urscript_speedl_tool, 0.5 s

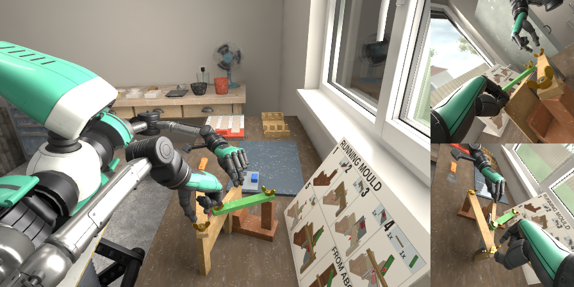R -56 385 495, 0 100 1, 72 -1 69, 11, tips 15 28 124, 15 65 125, 6 44 74, -10 40 66, -22 39 60. L 41 438 702, 33 75 -57, -30 65 69, 0, tips 17 -53 120, 26 -56 127, 7 -52 126, -10 -41 63, -21 -40 56. Base. Camera 1413, -2 40 92, 100 6 0

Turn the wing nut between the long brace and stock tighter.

speedl(in_tool([-0.001, 0.000, 0.051, -0.02, 0.01, -0.07]), a=5) # right
rq_move(224) # right
set_thumb([0.000, 0.000, 0.000]) # right
set_index([0.000, 0.000, 0.000]) # right
set_middle([0.000, 0.000, 0.000]) # right
set_ring([0.000, 0.000, 0.000]) # right
set_little([0.000, 0.000, 0.000]) # right
speedl(in_tool([0.000, 0.000, 0.000, 0.00, 0.00, 0.00]), a=5) # left
rq_move(255) # left
set_thumb([0.000, 0.000, 0.000]) # left
set_index([0.000, 0.000, 0.000]) # left
set_middle([0.000, 0.000, 0.000]) # left
set_ring([0.000, 0.000, 0.000]) # left
set_little([0.000, 0.000, 0.000]) # left
set_base([0.000, 0.000, 0.000])
